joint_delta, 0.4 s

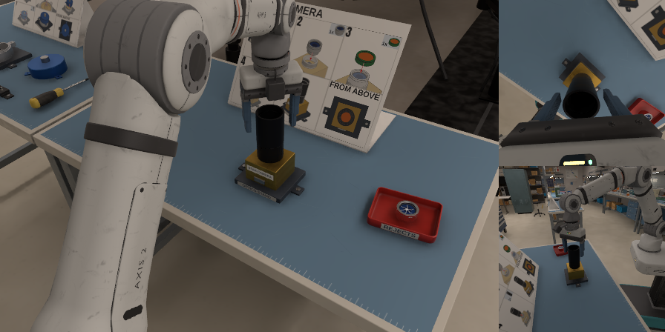R joints -38 35 75 1 71 148, 545 387 1015, -1 1 -100, 94 -34 -1, 82. Torso joints 448. Camera 155 -208 1499, 38 67 -64, 85 -52 -4

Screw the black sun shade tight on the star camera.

R509452504528500483528
